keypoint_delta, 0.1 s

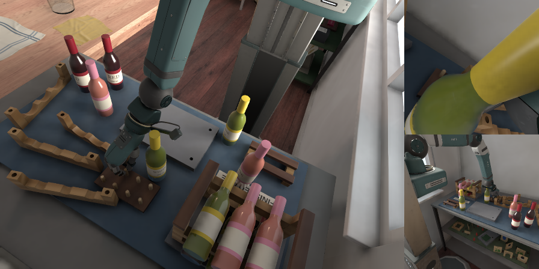R -131 572 278, -3 100 -3, -71 -4 -70, 0, tips 15 37 124, 17 57 125, 6 44 66. Base. Camera 1427, 11 81 58, 99 -13 0

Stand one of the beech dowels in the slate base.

R500472501500500499500500499t501510497i501489496m500500497 B500500500
